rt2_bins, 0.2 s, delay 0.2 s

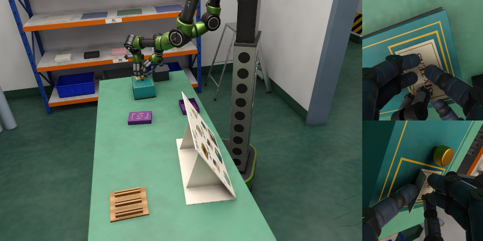R 513 68 109, 53 45 -72, 27 72 65, 12, tips 0 -15 146, 12 14 146, -12 14 146. L 550 80 105, 0 7 -100, 11 -99 -7, 5, tips 0 11 143, 12 -11 145, -12 -12 145. Base. Camera -296 1638 867, 29 -79 -54, -95 -32 -5

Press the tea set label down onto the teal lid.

0 128 128 128 128 128 128 230 128 128 128 128 128 128 128 128 128 127 128 126 128 128 128 229 128 128 128 128 128 128 128 128 128 128 128 128
